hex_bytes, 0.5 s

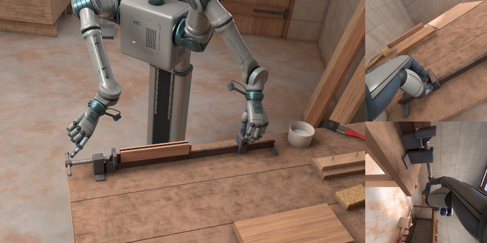R -302 1010 1169, -70 69 -19, 10 -18 -98, 0, tips 32 78 95, 29 110 116, 5 29 74, -8 26 69, -19 28 64. L 302 991 1240, -19 98 -7, -30 1 96, 12, tips 15 -34 122, 21 -61 122, 4 -61 123, -12 -62 120, -28 -64 108. Camera 1062, 5 60 80, 100 -8 0

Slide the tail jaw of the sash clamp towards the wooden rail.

8018007FF800800800FFF800800800800800800800800800800800800800800800BC17FC8C0800800800DEF800800800800800800800800800800800800800800800
